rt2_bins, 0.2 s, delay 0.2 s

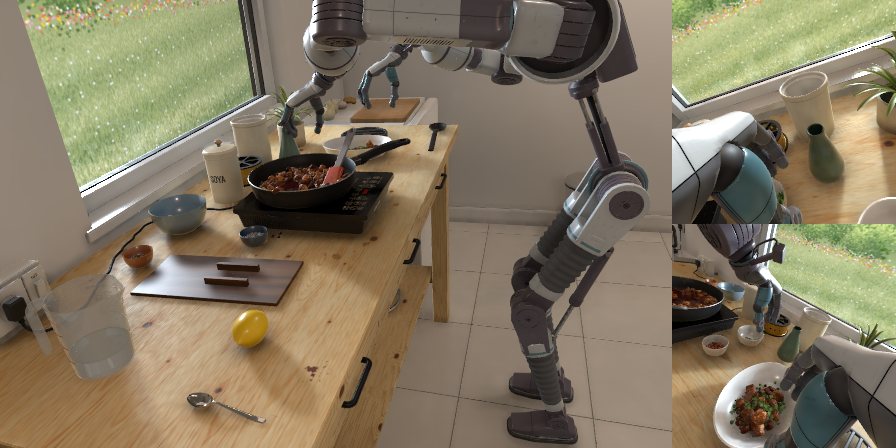R 577 -228 1050, -4 26 -97, 91 40 7, 59, tips 22 19 153, 30 101 155, 6 96 154. L 769 -12 1022, 6 -18 -98, -97 -25 -1, 53, tips 21 -24 153, 30 -98 155, 6 -96 154. Base. Camera 122 1514 1461, 32 -84 -43, -95 -31 -10

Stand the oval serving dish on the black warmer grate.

0 118 141 114 134 130 124 157 128 127 128 128 127 128 128 128 128 128 97 119 124 127 133 160 128 125 128 128 130 128 128 130 128 128 128 128
